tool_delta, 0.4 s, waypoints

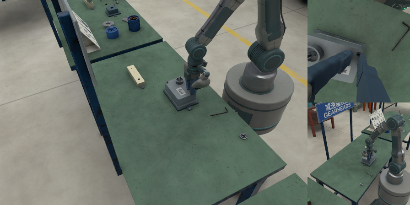R 142 812 858, 0 100 0, 42 0 -91, 17. Base. Camera 1717, -5 72 70, 100 6 0

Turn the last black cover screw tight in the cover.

R500504501500500500500 B500500500
